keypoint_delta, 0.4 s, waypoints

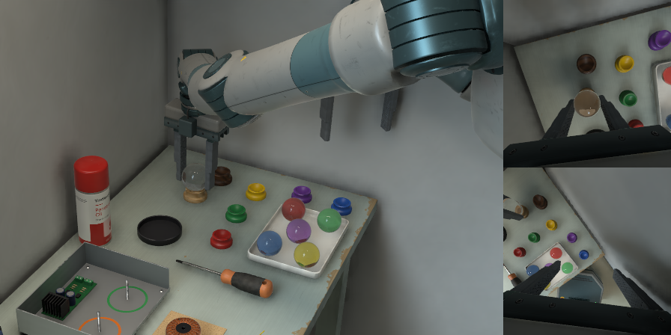R 251 809 1494, 0 100 0, 93 0 37, 128. L -74 955 1512, 0 100 0, 88 0 -47, 59. Camera 1784, 3 52 85, 100 -5 0

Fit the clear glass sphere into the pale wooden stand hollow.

R500500500500500500500500499 L500503499489500506509500495
